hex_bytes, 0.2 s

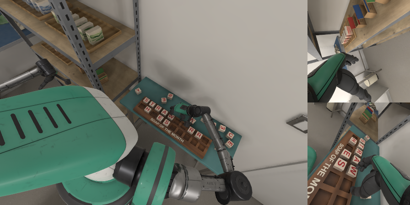R 187 806 391, 0 100 2, -75 -1 66, 52, tips 15 13 125, 24 80 126, 7 81 125, -10 40 65, -22 39 59. L -587 659 522, -69 70 -20, 1 -27 -96, 96, tips 15 12 123, 21 -106 124, 4 -106 125, -13 -107 122, -28 -104 102. Base. Camera 879, 4 85 52, 100 -5 0

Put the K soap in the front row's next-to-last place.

6B56768027F980387572F800800800800800800800800800800800800800800800800800800800800800000800800800800800800800800800800800800800800800800800800
